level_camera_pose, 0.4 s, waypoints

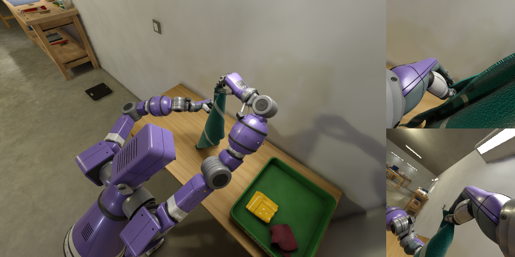R 126 467 586, -40 68 61, -38 -73 57, 0, tips 16 39 125, 16 56 127, 4 49 126, -13 47 122. L 159 695 649, 80 31 -51, -54 0 -84, 6, tips 15 -35 125, 21 -54 126, 4 -56 125, -13 -54 122. Base. Camera 1778, 3 79 61, 100 -3 0
R531617397460568561462427557000t500500500i500500500m500500500r500500500 L540674412580531449446500416006t500500500i500500500m500500500r500500500 B500500500

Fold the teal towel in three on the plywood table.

Rt501529487i503480493m501490495 L539674412580531449446500416000t500492500i500508498m500508500r500506500
